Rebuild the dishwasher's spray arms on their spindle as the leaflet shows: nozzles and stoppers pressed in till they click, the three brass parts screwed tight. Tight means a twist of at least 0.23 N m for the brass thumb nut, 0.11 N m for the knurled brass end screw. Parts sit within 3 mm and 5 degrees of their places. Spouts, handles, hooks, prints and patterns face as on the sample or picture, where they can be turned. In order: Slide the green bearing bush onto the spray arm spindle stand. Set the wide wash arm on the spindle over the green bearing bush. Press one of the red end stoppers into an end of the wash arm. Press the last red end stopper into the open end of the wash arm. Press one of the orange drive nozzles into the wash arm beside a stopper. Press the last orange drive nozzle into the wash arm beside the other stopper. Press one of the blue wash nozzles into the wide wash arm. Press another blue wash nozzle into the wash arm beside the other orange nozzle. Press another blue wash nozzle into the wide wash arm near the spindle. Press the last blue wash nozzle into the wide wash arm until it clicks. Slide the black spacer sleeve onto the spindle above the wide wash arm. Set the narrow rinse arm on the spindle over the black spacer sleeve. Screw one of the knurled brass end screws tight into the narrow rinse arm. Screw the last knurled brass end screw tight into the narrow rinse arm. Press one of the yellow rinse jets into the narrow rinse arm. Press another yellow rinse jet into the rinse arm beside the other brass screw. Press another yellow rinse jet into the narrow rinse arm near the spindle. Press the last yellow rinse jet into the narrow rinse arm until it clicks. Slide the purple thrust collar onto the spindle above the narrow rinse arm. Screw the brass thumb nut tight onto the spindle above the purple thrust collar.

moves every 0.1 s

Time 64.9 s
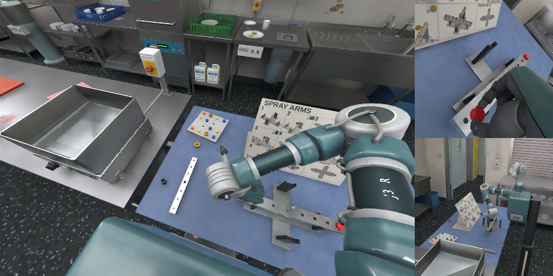C554 R534634283501600502600499508010t515528624i516561625m507545562r490543556l478542551e581558293 E518554

Re488471507
Re488470506
Re488470506
Re488470506
Re488470506
R499503499
R499508498499500500500e498500501
R499513498499500501500e497494503
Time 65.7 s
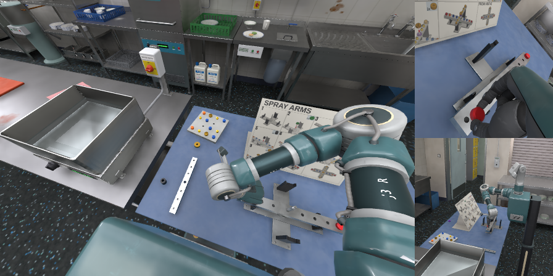C554 R534636283501600501600499508010t515528624i516561625m507545562r490543556l478542551e580559293 E518554

R499514499e495496503
R499513499e496501502
R499510499
R499508499
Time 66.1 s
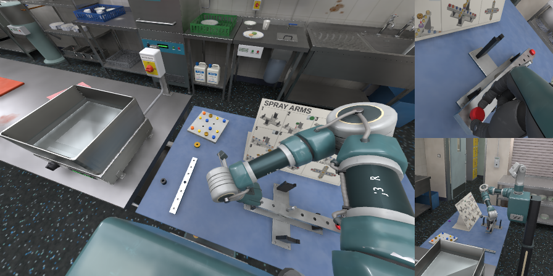C554 R534641283500600501600500508010t515528624i516561625m507545562r490543556l478542551e578559294 E518554

R499507499
R499505499
Rt503512497
hold
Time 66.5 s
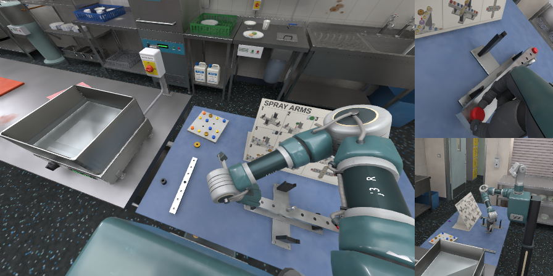C554 R534643282500600501600500508010t516528624i516561625m507545562r490543556l478542551e578560294 E518554

hold
hold
R499500500
hold
R499499501
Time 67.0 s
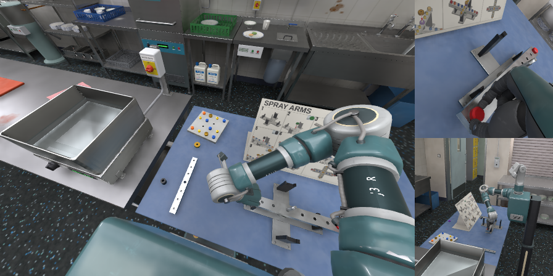C554 R534643283500600501600500508010t517528624i516561625m507545562r490543556l478542551e578560294 E518554

hold
hold
hold
Rt500506499i500495499
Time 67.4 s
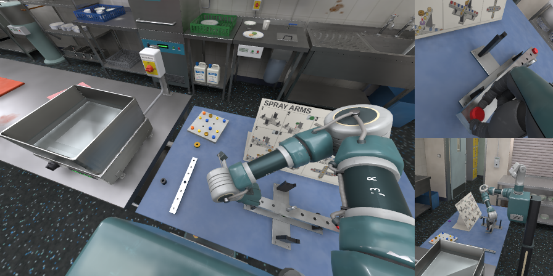C554 R534643283500600501600500508010t517528624i516561625m507545562r490543556l478542551e578560294 E518554

Rt501500500i500499500
R499500499t500499500i500501500
Rt500498500i500501500
Rt500498500i500502500
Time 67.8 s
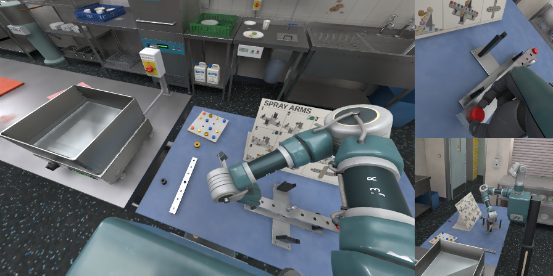C554 R534643283500600501600500508013t516526625i516563626m507545562r490543556l478542551e578560294 E518554

Rt500498500i500503500
Rt500497500i500504500m500500501r500500501
Rt500499500i500505500m500499505r500499502l500499501
Rt499500500m500499506r500498506l500498505
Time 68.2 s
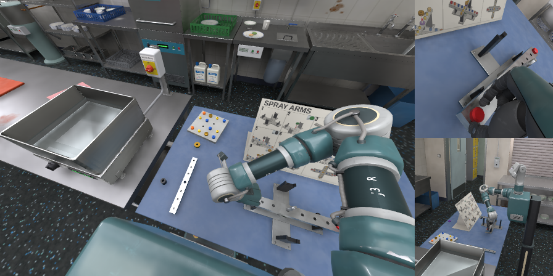C554 R534643283500600501600500508017t516524624i516567626m507545564r490542556l478542551e578560294 E518554

Rm499500506r500499504l500498504
R498498499m499500506r500499506l501499506
R498494500i499500500m500499505r500499505
R498492500500500499500m500499504l501500504
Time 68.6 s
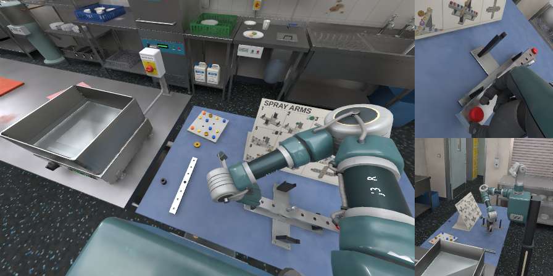C554 R534642283500600501600500508017t515524624i516569626m506544572r490540564l479539557e578560294 E518554

R498493499m500500502l500500502
R497495499t499505500i500493500r500500501
hold
Rt500505500i501492499
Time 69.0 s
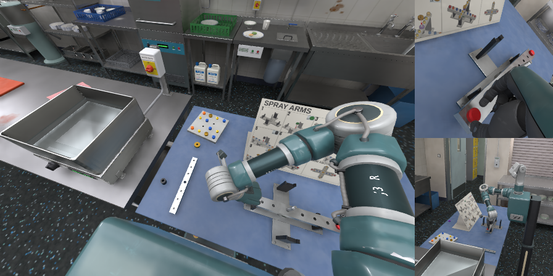C554 R533640283500600501600499508011t515528625i515564626m506543574r490540566l478539559e578558295 E518554

Rt500505500i501492500
R499499499t500504500
Rt500505500i500494500
Rt500505500i501493499
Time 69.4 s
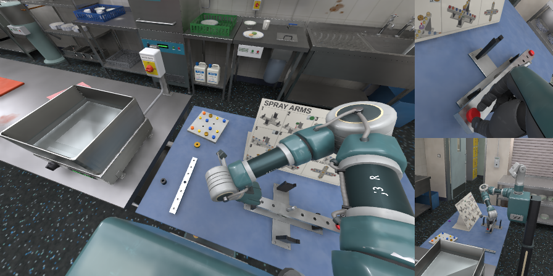C554 R533640283501600501600499508002t515533625i516557626m506544574r490540566l478539559e578558295 E518554

Rt500505500i501494499
Rt500505500
Rt500505500
R499502500t500505500
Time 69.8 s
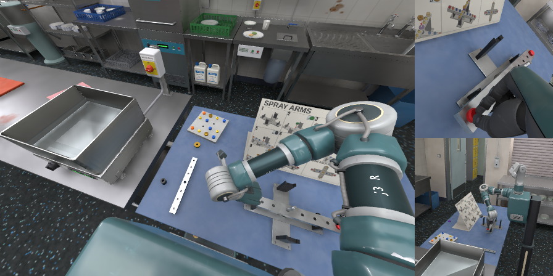C554 R533640283501600501600499508000t515538625i517552625m506544574r490540566l478539559e578558295 E518554

R499506500t500504499i500496499
R499508499t501505498i501494498m500500498r500500498l500500498
R499509499t501507497i502492497m500500497r500500497
R499512499t501509497i502491497m500500497l501500497
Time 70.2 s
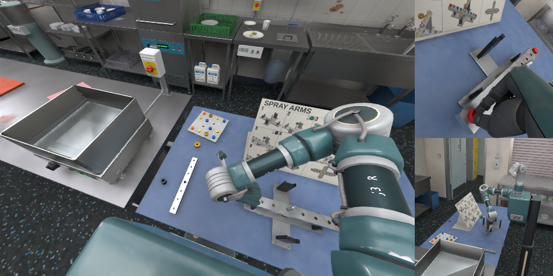C554 R534642283501600501600499508000t515538625i517551626m506544572r490540564l478539558e578560295 E518554

R499513499m500500497r500500497
R499513499m500500497l501501498
Rm500500497r500501498l500501498
hold
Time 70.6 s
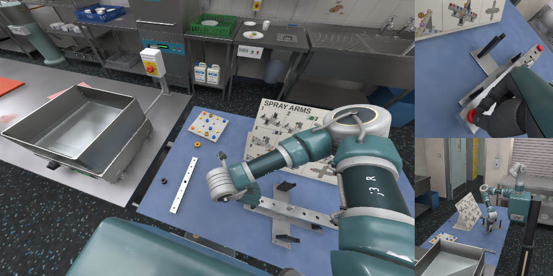C554 R534643284501600502600499508000t515538625i517551625m506544568r490541561l479540555e578560295 E518554

hold
R499507499
R498502499
R498499499
R498495499r499501499
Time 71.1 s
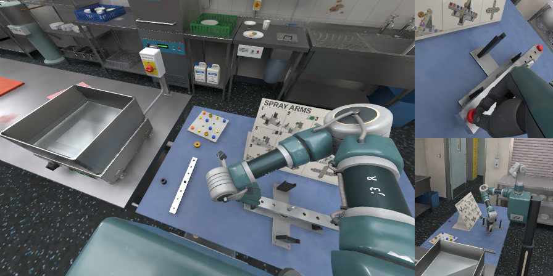C554 R534642283500600501600499508000t515538625i517551625m506544568r490541561l479540555e578560295 E518554

R498493499
R498494499
R498494499i500492497m500500499
R498491500i501492497r500500499l500500499
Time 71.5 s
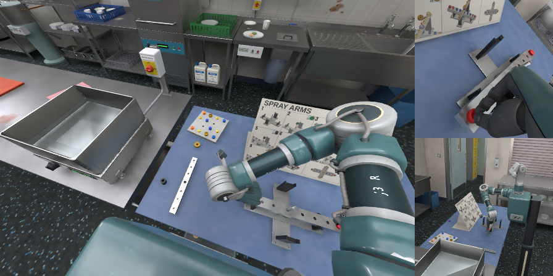C554 R533640283500600501600499508000t514540624i517550625m506544567r490542560l479540554e578558295 E518554

R495491506500497500500t501503498i500498499m500500501r500500501l500500501
R490494515500493499500t501493500i499510501m500500505r500498503l501499503
R482497527500488499500t501486500i498518500m500500506r500498504l501499504
R477500536500484499500t500486500i498517500m500500506r500498504l500500503
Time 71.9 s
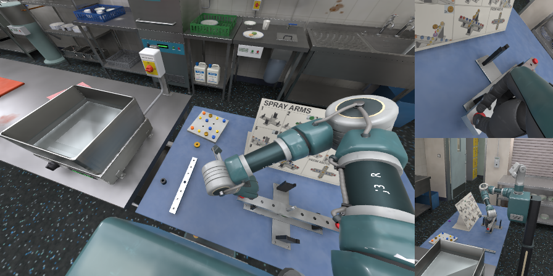C554 R531637287501600501599499515000t515537624i517554626m506543570r490540562l479540556e575555296 E518554

R474502541500482500500m500500502r500500502l500500502
R474504542501482500500t500496500m500500501r500500502
R474504543501481500500r500501501
R473504543501481500500i500501500r500501501l500499501
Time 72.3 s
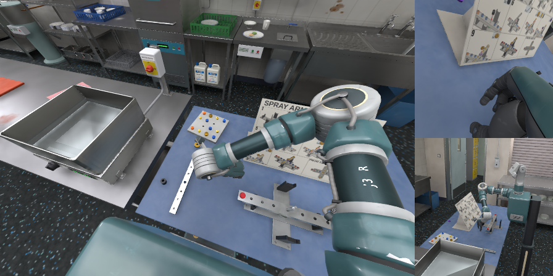C554 R519639306501600501590498543017t515525624i515569625m506544574r490540565l479540559e566552300 E518554

R473505543501481500500
R473505542501481500500
R473505542501481500500
R473505543501481500500e492515503
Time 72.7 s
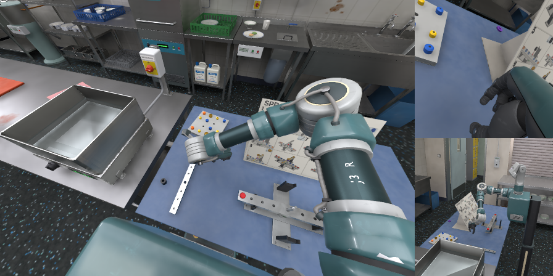C554 R508641324501600502576498565017t515524624i515569625m506544574r490540566l478539560e558550302 E518554

R473505543501481500500
R474506542501481500500
R473505542501481500500
R473505542501481500500e506557494
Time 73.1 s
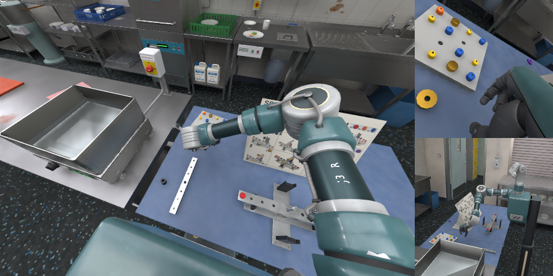C554 R497643342501600503555497583017t515524624i515569625m506544574r490540566l478539560e553554303 E518554

R473505542501481500500e509569491
R480508542500482500500e498554491
R474504543501481501500e484532495
R473506542501481501500e479530495
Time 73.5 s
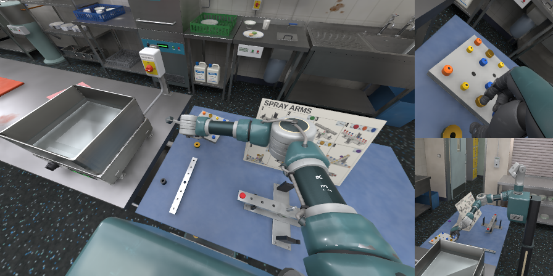C554 R486644361501600503531497595017t515524624i515569625m506544574r490540566l478539560e552576300 E518554

R474506541502482501500e474519497
R477505537502483501500e471507501
R482503529502487501500e474501502
R487503520501491501500
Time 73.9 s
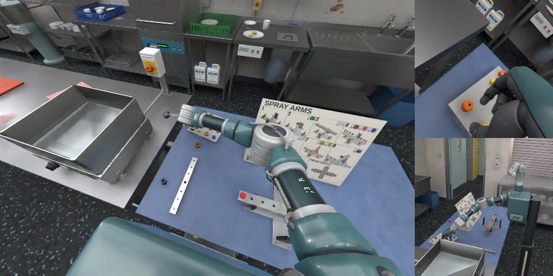C554 R477646376500600504508496600017t515524624i515569625m506544574r490540566l478539560e541580300 E518554

R493502509501495501500
R498500502
hold
hold
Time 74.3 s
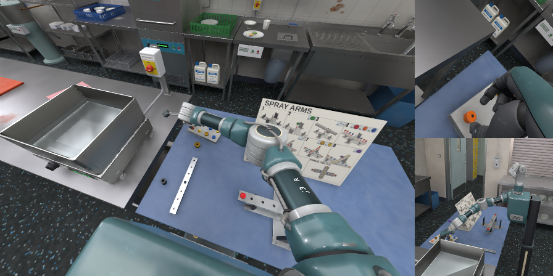C554 R475647379499600505503495600017t515524624i515569625m506544574r490540566l478539560e539580300 E518554

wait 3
R500500498
hold
hold
R500500499
hold
R500503499
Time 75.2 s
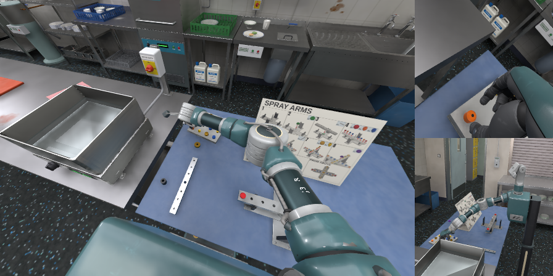C554 R475647379499600505504495600017t515524624i515569625m506544574r490540566l478539560e539581300 E518554

R500509500
R500513500501500500500
R500514500
R499512499t500505500i500495500
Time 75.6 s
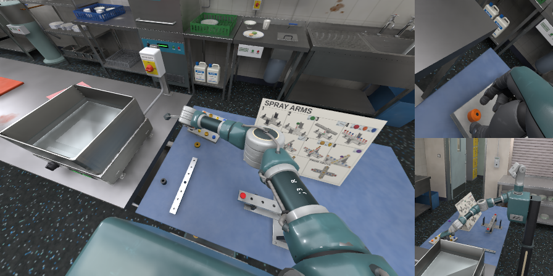C554 R475651379499600505504495600017t515524624i515569625m506544574r490540566l478539560e537583299 E518554

R500507499
Rt500505500i500495500
Rt500504500i500495500
Rt500504500i500495500
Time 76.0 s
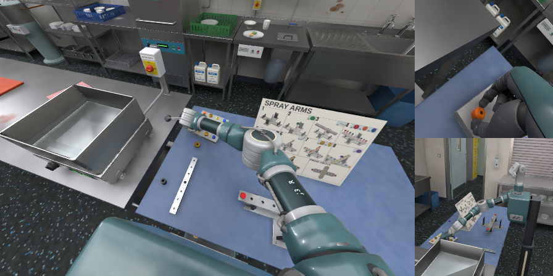C554 R475654379498600506504495600009t515530624i515564626m506544574r490540566l478539560e536584298 E518554

Rt500504500i501495500
Rt500502499i500497499
Rt500506498i501493498m500500499r500500499l501501499
Rt501510497i502489496m500500497r500500497l501501497
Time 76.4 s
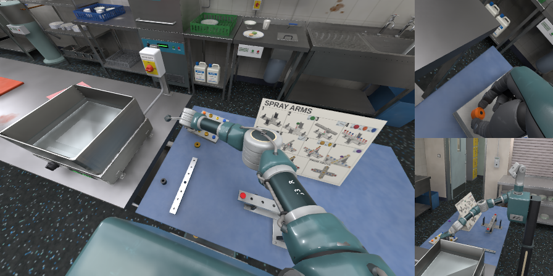C554 R475654379498600506504494600007t515531624i515561626m506544574r490540566l478539559e536584298 E518554

Rt501511497
Rt501512497i501489497m500500497r500500497l501500497
R500498498i501490497m500500497r500500497l501500498
R500495498m500500497l500500498
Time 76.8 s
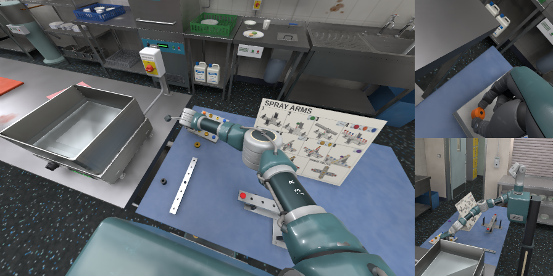C554 R475654379498600506504495600006t515532624i515561626m506544570r490540562l479540556e536584298 E518554

R500490499m500500497r500500497l500500498
R499485499
R503482496500503500500i502489496m500500497r500501497l500501498
R509483489500507500500
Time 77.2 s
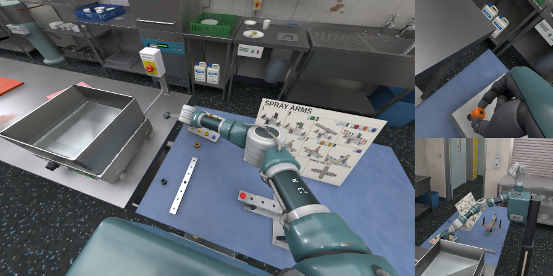C554 R476649379499600506505494600006t515532624i516560625m507544567r490540559l479540553e539581299 E518554

R516482482500512500500m500500497r500501498l500501498
R522481476500517500500
R525480473500519500500e524497499
R527481471499520500500t502512497m500501498r500501499l500501499
